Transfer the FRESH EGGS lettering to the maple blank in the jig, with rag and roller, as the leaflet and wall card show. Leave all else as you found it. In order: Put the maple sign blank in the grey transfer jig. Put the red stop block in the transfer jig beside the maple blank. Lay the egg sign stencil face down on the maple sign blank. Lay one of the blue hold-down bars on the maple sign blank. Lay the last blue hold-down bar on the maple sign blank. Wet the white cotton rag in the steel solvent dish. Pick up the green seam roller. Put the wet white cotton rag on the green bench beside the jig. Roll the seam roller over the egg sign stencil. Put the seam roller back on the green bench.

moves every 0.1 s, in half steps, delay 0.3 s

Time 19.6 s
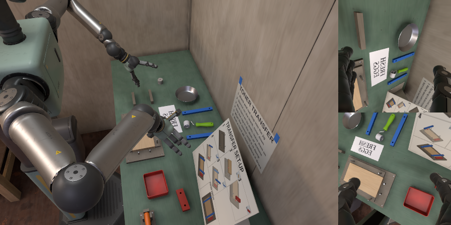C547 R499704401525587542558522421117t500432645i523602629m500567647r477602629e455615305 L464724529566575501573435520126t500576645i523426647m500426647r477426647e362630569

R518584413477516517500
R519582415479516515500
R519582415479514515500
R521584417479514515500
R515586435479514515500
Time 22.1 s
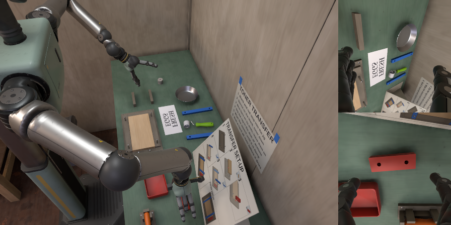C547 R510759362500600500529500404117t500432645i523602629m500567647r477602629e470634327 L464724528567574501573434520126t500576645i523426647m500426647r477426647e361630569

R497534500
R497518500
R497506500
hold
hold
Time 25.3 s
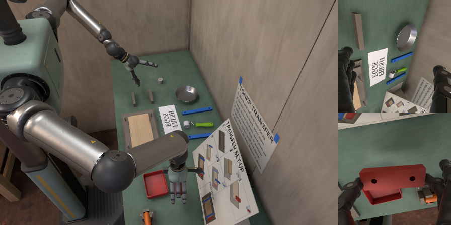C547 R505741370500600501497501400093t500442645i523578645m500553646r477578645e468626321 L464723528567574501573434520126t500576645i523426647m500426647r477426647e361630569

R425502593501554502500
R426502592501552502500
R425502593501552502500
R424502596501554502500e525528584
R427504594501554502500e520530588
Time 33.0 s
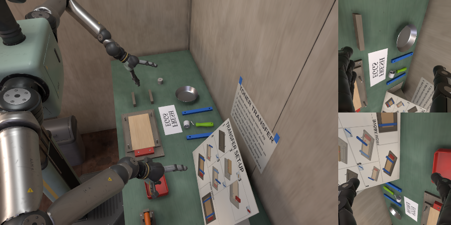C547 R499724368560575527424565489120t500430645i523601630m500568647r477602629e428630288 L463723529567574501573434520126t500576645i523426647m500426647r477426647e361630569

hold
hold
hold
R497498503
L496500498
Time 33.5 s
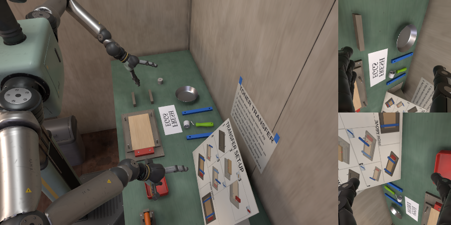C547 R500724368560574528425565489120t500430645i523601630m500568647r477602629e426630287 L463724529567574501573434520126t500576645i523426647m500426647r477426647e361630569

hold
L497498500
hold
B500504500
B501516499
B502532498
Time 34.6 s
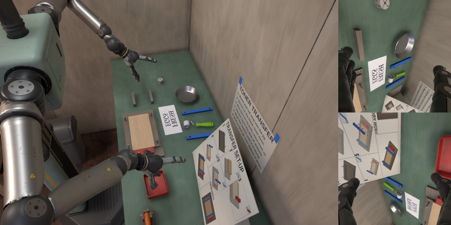C547 R497724381561574528425565489120t500430645i523601630m500568647r477602629e424630299 L462723542567574501573434520126t500576645i523426647m500426647r477426647e359630581

B501513499
hold
R500502487
hold
hold
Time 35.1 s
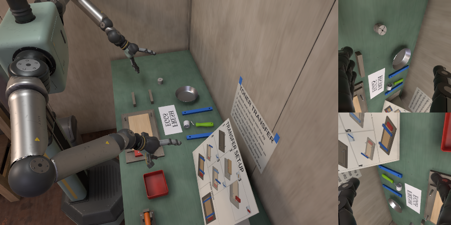C547 R494724397561574527425565490120t500430645i523601630m500568647r477602629e419630317 L460724559567574499573434519126t500576645i523426647m500426647r477426647e359630600

hold
L497502505500500500500
hold
hold
hold
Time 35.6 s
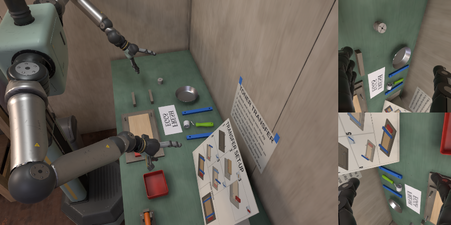C547 R494724397561574527425565490120t500430645i523601630m500568647r477602629e420630317 L460724558567574500573434519126t500576645i523426647m500426647r477426647e358630600

hold
Rt500499500i500498501m500501500r500497503
Rt500497500i500490507m500502500r500489509
Rt500495500i500484511m500504500r500479514
Rt500495500i500480511m500505500r500476514
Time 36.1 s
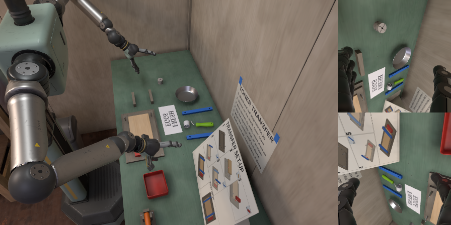C547 R494724396561574527425565490120t500430645i523601631m500568647r477602629e420630317 L460724558567574500573434519126t500576645i523426647m500426647r477426647e358630600

Ri500487506r500482509
Ri500494502m500501500
Ri500500499
Ri500503497
R498498501t500502500i500502497m500498500r500498500 L500500497t500498500i500502500m500502500r500502500
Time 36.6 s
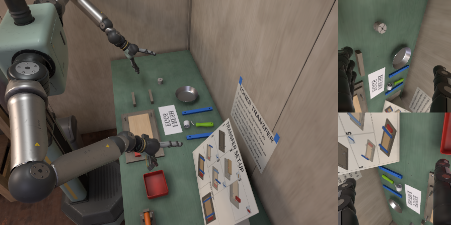C547 R494724396561574527425565490126t500424645i523573649m500574646r477576646e420630317 L460724558567574500573434519126t500576645i523426647m500426647r477426647e358630600

R500502513506504508500t500505500i500497497m500495500r500494500 L510504475500500506500t500495500i500505500m500505500r500505500
R505508527513510515500t500508499i500494498m500492500r500492500 L524510448500500513500t500492500i500508500m500508500r500508500
R511512543519518523500t500510499i500491499m500491500r500490500 L542518420498500520500t500490499i500509499m500509499r500509499
R513518555524522532500t500510500i500491500m500490500r500490500 L552524398498498525500t500490499i500510499m500510499r500510499
R514520562527526535500t500509500i500490500m500490500r500490500 L559526387501498528500t500492499i500510499m500510499r500510499e690522448
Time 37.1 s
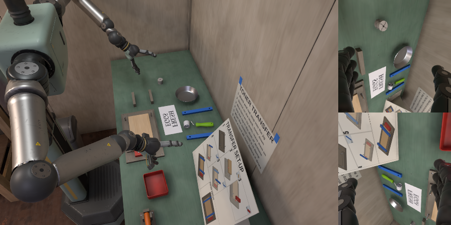C547 R494724398559576529422563494124t500428646i523569647m500570647r477570647e421630317 L461725554565576500575437519125t500572646i523430647m500430647r477430647e361630600

R512518563526530536500t500507500i500490500m500489500r500489500 L559524384501498528500t500493500i500510500m500510500r500510500e692514423
R511516562524530535500t500506500i500489500m500489500r500489500 L554524385501498528500t500494500i500510500m500510500r500510500e673510404
R506518566526532536500t500506500i500489500m500489500r500489500 L553524381501500528500t500493500i500511500m500511500r500511500
R506518566524532537500t500507500i500489500m500489500r500489500 L555524382501500528500t500493500i500511500m500511500r500511500
R509518563521530537500t500508499i500489500m500488500r500489500 L553526386501498528500t500492500i500505500m500505500r500505500
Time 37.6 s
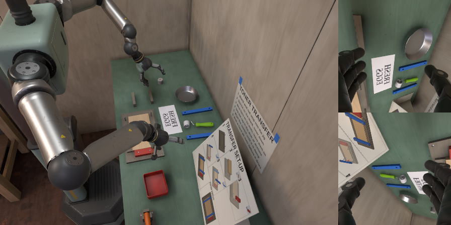C547 R498730414542584534410535525095t500441645i523554647m500554647r477554647e437634326 L476732527545589500587456520096t500559645i523446646m500446646r477446647e403636590

R513518565518530537500t500509499i500488500m500488500r500488500 L553526386501498528500t500491500i500504500m500504500r500504500
R512520566518532537500t500510500i500488500m500488500r500488500 L554528388499500527500t500491500
R509520566518532540500t500510500i500488500m500489500r500488500e545520559 L546542403498500528500t500496500i500505500m500505500r500505500
R509518563518530540500t500510500i500495500m500495500r500495500e541520560 L533558427499500527500t500502499i500501500m500501500r500501500e541524354
R511518565517528538500t500510500i500495500m500495500r500495500 L517562459500500521500t500500499e521524382
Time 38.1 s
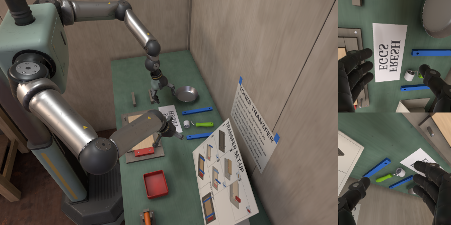C547 R501736434521588543419492558065t500452645i523535647m500535647r477535647e454640343 L494741492518598500596483520073t500548645i523457646m500457646r477457646e442643549

R509520563515530540500t500511500i500496500 L507554489500500513500t500499500i500500501m500500501r500500501
R507528554515530542500t500511500m500497500r500497500 L498536504500498506500t500487500i500506500m500506500r500506500
R505538543514528541500t500506499i500495499m500495499r500496499 Lt500499500i500499500m500499500r500499500
R502550524514528541500t500501500i500499500m500499500r500499500 Lt500499500
R501554507514526538500t500502500
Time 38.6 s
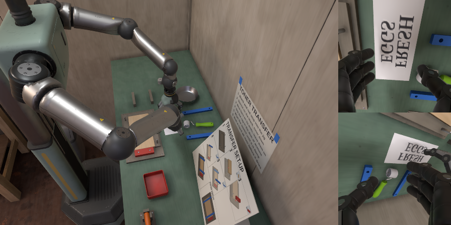C547 R504742449503586552445459572044t500465645i523527647m500527647r477527647e461646355 L499754481500600500598500521070t500547645i523459647m500459647r477459647e447648524

R499550498510520531500t500505499i500498500m500499500r500498500
R499536498508514522500t500514496i500493498m500494498r500493498
R498518501503508510500t500502500i500501500m500501500r500501500
hold
Rr500504501
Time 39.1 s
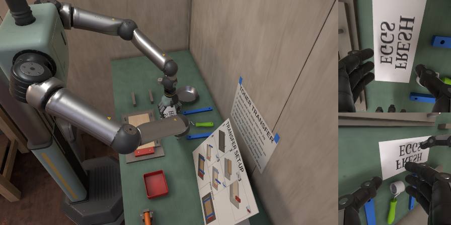C547 R505755453487577562480437575035t500471644i523524647m500525647r477525646e463657367 L499755482500600500598500521068t500543645i523458647m500458647r477458647e447649524

R496498501500500500500
R497498500
hold
hold
hold
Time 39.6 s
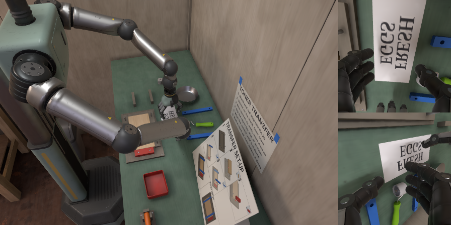C547 R505757453486576563484435575035t500473645i523526647m500526647r477526646e463660369 L499755482500600500598500521068t500543645i523458647m500458647r477458647e447649524

R497496503 L495498504
R498496504 L497498505
hold
R497498503
hold
hold
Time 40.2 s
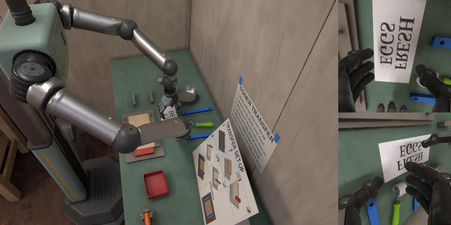C547 R505756454486576563484435575035t500473645i523526647m500526647r477526646e463659369 L499755482500600500598500521068t500543645i523458647m500458647r477458647e447649524

R499514511 L498526501500500503500
R501532523 L498554501
R502540524 L498560501
R503534519 L500550503500500500500
R499528511 L496540501
R495520504 L496526501
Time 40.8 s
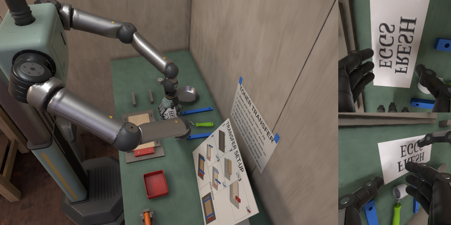C547 R505760456486576563484435575035t500473645i523526647m500526647r477526646e463662373 L499761482499600500598501521068t500543645i523458647m500458647r477458647e446653519

R496510501 L494512502
hold
hold
Rt500495502 Lt500502501
Rt500493502
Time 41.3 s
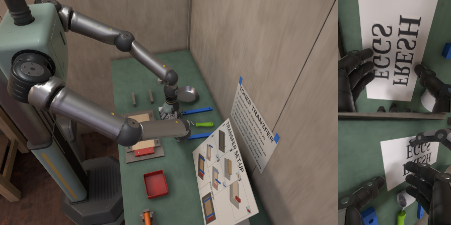C547 R506766458487576563484435575033t500475644i523526647m500526647r477526646e463665380 L500769482500600500598500521067t500543644i523458646m500458646r477458647e444658512

hold
Rt500492503 L493508501t500503501r500501500
Rt500491503 L493506501i500501500m500501500
Rt500490503
Rt500489503
Lt500504500
Rt500488503 Lt500500501i500509500m500509500r500509500
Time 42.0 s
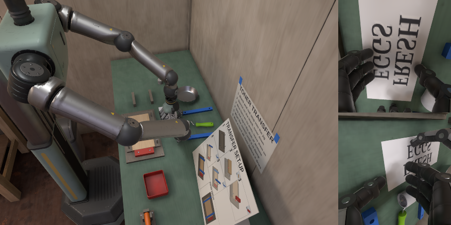C547 R506766458487577563484436575032t500476644i523526647m500526647r477526646e463665380 L500769482500600500598500521067t500543645i523458646m500458646r477458646e444658512

Lt500488500
Rt500487502 Lt500486500
hold
Rt500486502
L489508502
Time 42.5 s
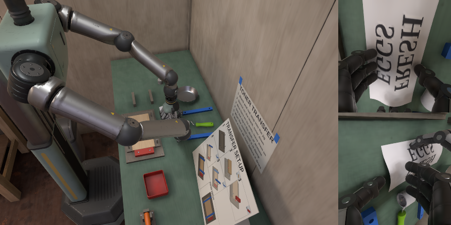C547 R506766458486577563484436575033t500475645i523526647m500526647r477526646e463665380 L500769482500600500598500521056t500539645i523465646m500466646r477466647e444658512

hold
Rt500486503
Rt500486503
Rt500485503
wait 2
R495502512t500485502
R491496526
R489498530
R489502530
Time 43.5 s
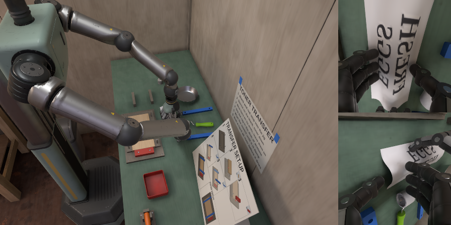C547 R506766458486576563484436575034t500474645i523526647m500526647r477526646e463665380 L500769482500600500598500521050t500534645i523466646m500467646r477467647e444658512

R489504528t500493501
R488506523t500495501
R490506513t500497501
R492506506t500498501
Rt500499501
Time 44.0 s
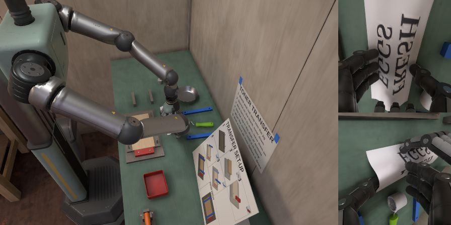C547 R505764465487577563484436575042t500466645i523526647m500526647r477526646e464665382 L500769482500600500598500521050t500534645i523466646m500467646r477467647e444658512

Rt500500501
R494504505t500499499m500490500
Rt500502499m500486497
Rt500517500m500485496
Rm500486496
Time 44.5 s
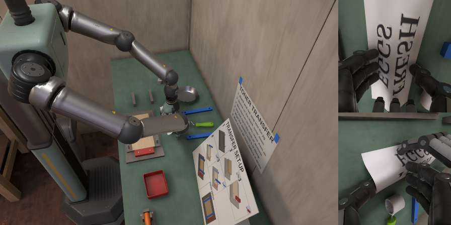C547 R504765466487577563484436575039t500469646i523526647m500526647r477526646e463665383 L501769482500600500598500521050t500534645i523466646m500467646r477467646e444658512

Rt500514500m500488497
Rm500489497
hold
hold
hold
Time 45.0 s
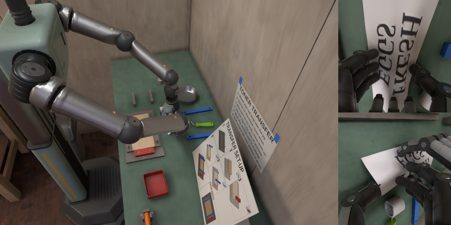C547 R504765466486576563484436575006t500483645i523526647m500507643r477526646e463666383 L501769482500600500598500521049t500533645i523466646m500467646r477467646e444658512

hold
L489482502
L489452502
L495414504
L493392504
L489388515
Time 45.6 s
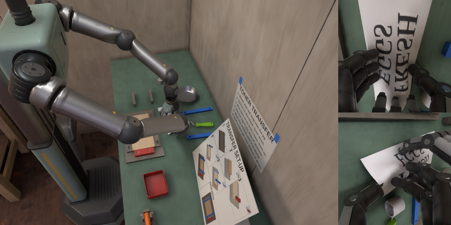C547 R504766466486576563484435575000t500485645i523526647m500502641r477526646e463666383 L500766482499600500598501521046t500531645i523467646m500467646r477467646e445657514

R496494501 L482398531
R495474504 L468428561
R497448508 L456458590e478460600
R496428511 L448474605e469454605
R495416515497500500500e516456479 L443476606
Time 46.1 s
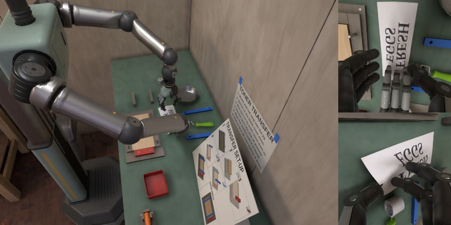C547 R504764466486576563484435575000t500485645i523526647m500502641r477526646e463666382 L497740487499600500598501521045t500529645i523467646m500467646r477467646e448642532

R495408512490498498500 L443476606
R495406512483498496500 L448476602
R493404514472500495500 L448478602
R495402515459500493500 L448478602
R495400515451498492500 L448476605500500500500
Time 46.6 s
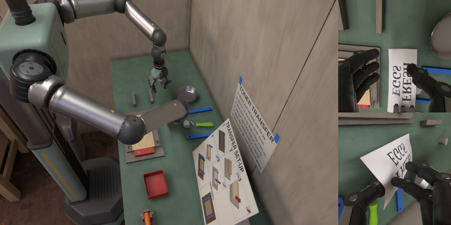C547 R503741470488581558482441579000t500485645i523526647m500501641r477526646e467653375 L481732518499600500598501521045t500529645i523467646m500467646r477467646e434632565

R490402513447498490500e536402601 L446476606
R483404504448500489500e529384604 L447478601
R472408489453500491500 L450478593
R456424461462500493500e499382548 L460480573
R440450439478500495500e490386498 L471488546
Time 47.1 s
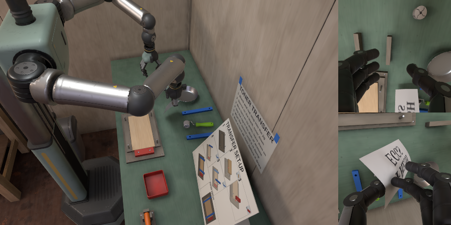C547 R502718472495597524479476595000t500485645i523526647m500501641r477526646e475635388 L469727543499600500598501521045t500529645i523467646m500467646r477467646e417628583

R431468422487500498500e486408468 L486492520
R423484419489500499500e483428465
R421498426482500500500e487448490
R419510435472500498500e490460532
R415520447464500494500e490460577
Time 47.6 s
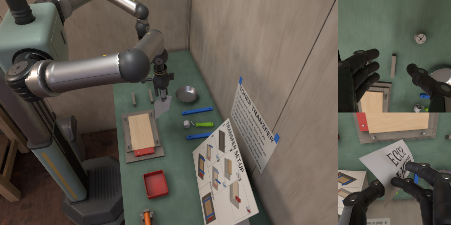C547 R488703458502600499479502598000t500485645i523526647m500501641r477526646e474605393 L461724558498600499598502521045t500529645i523467646m500467646r477467646e403625592

R416526451459500493500e487470605
R431522459464500494500e486484604
R450516466472500495500e486490585
R473508478485500497500e491496547
Re497500515
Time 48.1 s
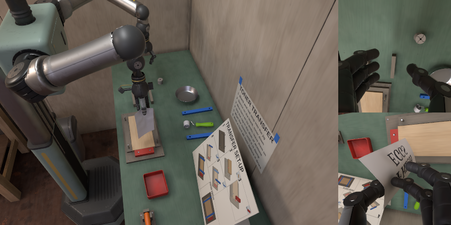C547 R465707440508594466480534592000t500485645i523526647m500501641r477526646e470592409 L461724558498600499598502521045t500529645i523467646m500467646r477467646e403625592

hold
hold
R497500500
hold
R496500498
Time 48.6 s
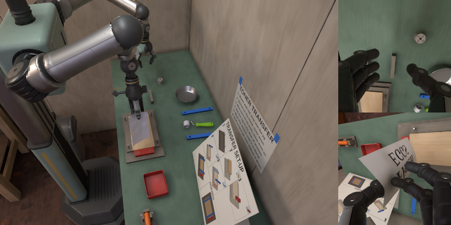C547 R463708437509591460481541589000t500485645i523526647m500501641r477526646e468591415 L461724557498600500598502521045t500529645i523467646m500467646r477467646e403625592

R497502497
hold
hold
hold
hold
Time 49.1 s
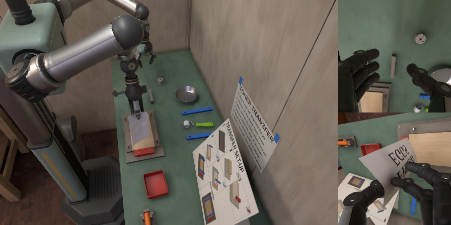C547 R462709437509591460481541589000t500485645i523526647m500501641r477526646e468592415 L461724558498600500598502521045t500529645i523467646m500467646r477467646e403625592

R495520504
R493544514
R491556529
R488554542
R486552554503500500500
R484546561e488544560
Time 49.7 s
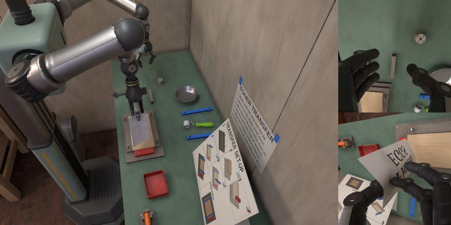C547 R462715439509591460481541589000t500485645i523526647m500501641r477526646e469598421 L461724558498600500598502521045t500529645i523467646m500467646r477467646e403625592

R482548565503500500500e484546564
R482552562506500500500e483548557
R484554558508500501500
R487554556508500501500e492562528
R488552550510500502500e494568518 Le503500500
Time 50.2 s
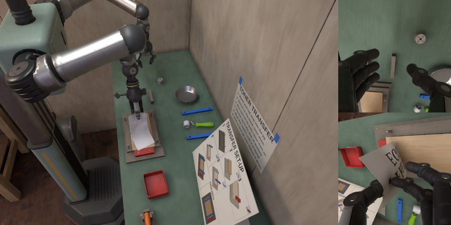C547 R459728454508592461481540589000t500485645i523526647m500501641r477526646e467609434 L461724558498600500598502521045t500529645i523467646m500467646r477467646e403625592

R489550546510500502500e493562516
R491546539508500501500e492560509
R489546536508500501500e491558508
R489544533511500501500e491546511
R492540531511500501500e491542508
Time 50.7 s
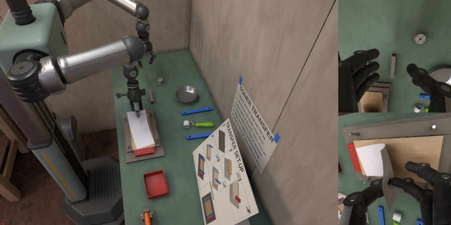C547 R456743470507594467480534592000t500485645i523526647m500501641r477526646e464625442 L461724558498600500598502521045t500529645i523467646m500467646r477467646e403625592

R494538526508500501500e492550499
R494532524507500502500e492550497
R495518512e495530494
hold
R499498498502500499500
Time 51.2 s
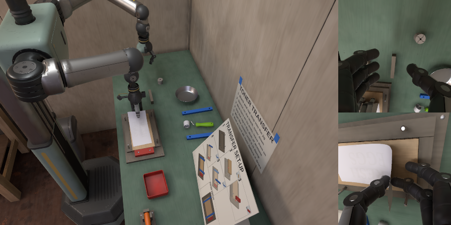C547 R453755479505597474480526594000t500485645i523526647m500501641r477526646e462638443 L461724558498600500598502521045t500529645i523467646m500467646r477467646e403625592

hold
Rt500490500i500507500m500511505r500507500
Rt500483500m500513504
Rt500484500m500513503
Rm500512501
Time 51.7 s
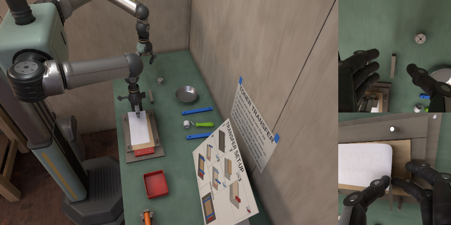C547 R453758481505597476480524595000t500485645i523526647m500501641r477526646e461642443 L461724558498600500598502521045t500529645i523467646m500467646r477467646e403625592

Rm500512501
Rm500513501
Rm500513501
hold
Rm500506500
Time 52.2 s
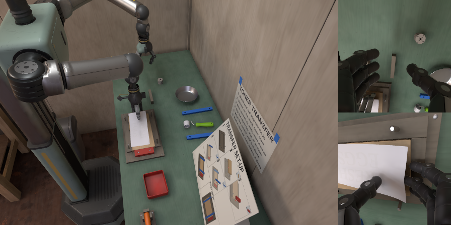C547 R453758481505597476480524595033t500469645i523533647m500519646r477532646e461642443 L461724558498600500598502521045t500529645i523467646m500467646r477467646e403625592

hold
hold
hold
hold
R499498496
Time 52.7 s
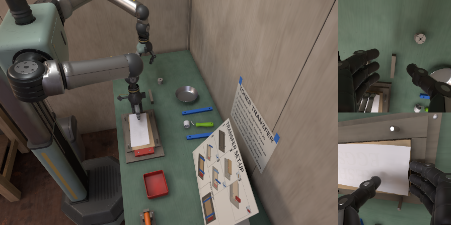C547 R453758481505597476480524595047t500468645i523533647m500533646r477533646e461642443 L461724558498600500598502521045t500529645i523467646m500467646r477467646e403625592

R500498494
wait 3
R493480511i500498500m500498500r500498500
R493460519
R498440501503500500500
R502430469506500500500
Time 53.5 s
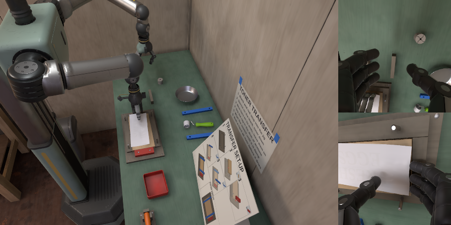C547 R453757481505597476480524595047t500468645i523533647m500533646r477533646e461642442 L461724558498600500598502521045t500529645i523467646m500467646r477467646e403625592

R507436431518500503500
R507456407529500507500e562458347
R506472411529500507500
R501482433524500506500
R495492467513500502500 L496498501
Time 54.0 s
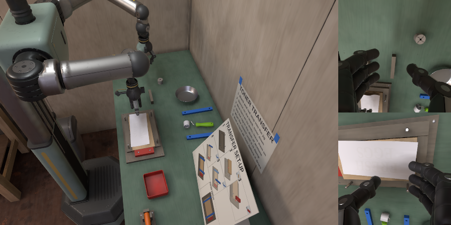C547 R454742474504599486479515597046t500468645i523531647m500531647r477531647e469632431 L461724558498600499598502521045t500529645i523467646m500467646r477467646e403625592

R498496491
hold
hold
R502526493501502502500
R505556485501506502500
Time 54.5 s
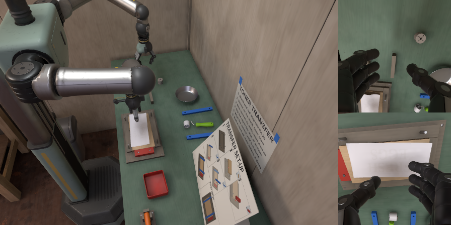C547 R454739463501600500479500598046t500468645i523531647m500531647r477531647e476628405 L461724558498600500598502521045t500529645i523467646m500467646r477467646e403625592

R509574479500508500500
R508578485500508500500e493548501
R504568489500506500500
R502550496
R500534497
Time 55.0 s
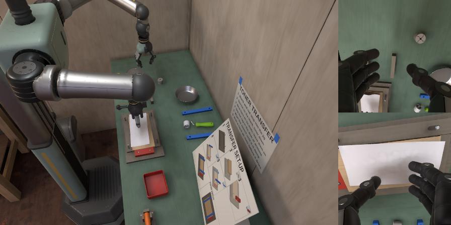C547 R455751461500600500483500599046t500468645i523531647m500531647r477531647e475635404 L461724557498600500598502521045t500529645i523467646m500467646r477467646e403625592

R499526496
hold
R497508497t500499500
hold
hold
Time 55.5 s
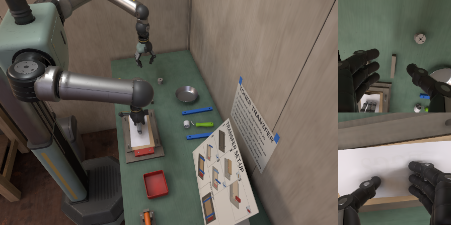C547 R456762460500600500485500599045t500468645i523531647m500531647r477531647e473644405 L461724558498600500598502521045t500529645i523467646m500467646r477467646e403625592

R505506493500496500500
R509506489502492499500
R511506482502492499500
R510506478500494500500
R506506482
Rt500497501
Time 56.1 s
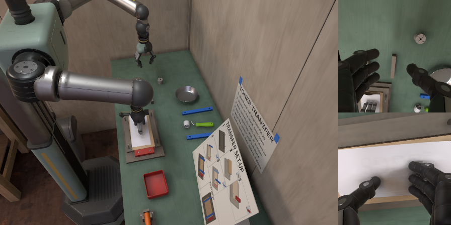C547 R457762460500600500482500598045t500468645i523531646m500531646r477531646e473643405 L461724558498600500598502521045t500529645i523467646m500467646r477467646e403625592

hold
Ri500498500
Rt500496501
Ri500497500
R499502493
R499482493t500495501
R498456494e508468494
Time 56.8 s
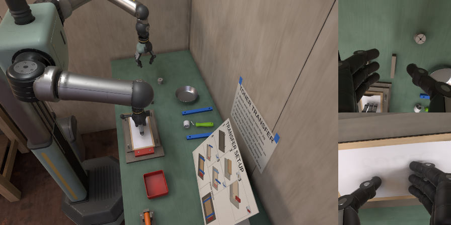C547 R459762458500600500480500598044t500469644i523532646m500531646r477531646e474643403 L461724558498600500598502521045t500529645i523467646m500467646r477467646e403625592

R492424497t500499500i500500501e511446488
R485406495t500502500i500501500e510438484
R483416496e507446486
R486440496e505458490
R493470495
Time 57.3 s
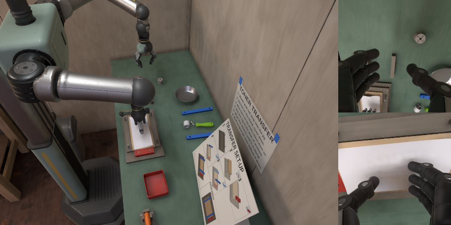C547 R458753457500600500480500598048t500465645i523530647m500531646r477531646e475636401 L461724558498600500598502521045t500529645i523467646m500467646r477467646e403625592

R497490497
hold
hold
R503526497
R507552496
